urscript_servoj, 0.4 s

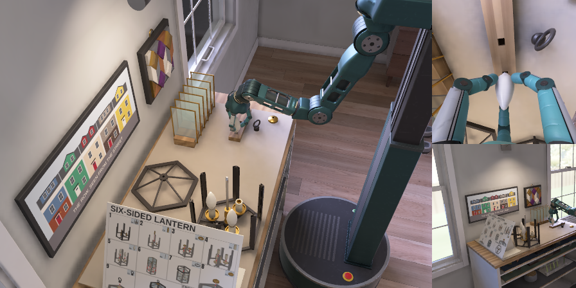R joints -8 13 99 -28 -79 -138, 513 6 901, 6 0 -100, -80 60 -5, 29, tips 0 -20 152, 20 12 152, -21 12 152. Torso joints 753. Base. Camera 174 1265 2116, 23 -66 -71, -95 -30 -3
servoj([-0.1326, 0.2251, 1.7322, -0.4839, -1.3822, -2.4061])
rq_move(205)
set_thumb([0.000, -0.020, 0.152])
set_index([0.020, 0.012, 0.152])
set_middle([-0.021, 0.012, 0.152])
set_torso([0.753])
set_base([0.000, 0.000, 0.0000])

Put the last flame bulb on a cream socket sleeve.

servoj([-0.2135, 0.3145, 1.8928, -0.4734, -1.6075, -2.5503])
rq_move(230)
set_thumb([0.000, -0.013, 0.148])
set_index([0.010, 0.006, 0.147])
set_middle([-0.011, 0.006, 0.147])
set_base([0.000, 0.000, 0.0002])
